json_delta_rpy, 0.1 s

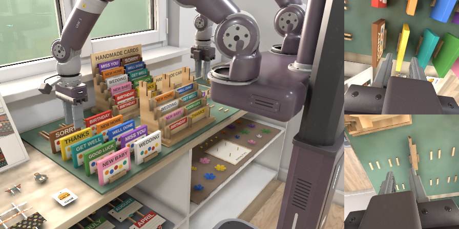R 402 -168 913, -1 -3 -100, 100 0 -1, 30. L 467 423 885, 0 3 -100, -100 -1 0, 36. Base. Camera -298 857 1289, 59 -69 -42, -76 -65 1

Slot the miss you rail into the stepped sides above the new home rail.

{"right": {"position": {"x": 8.5, "y": -12.2, "z": -13.5}}}
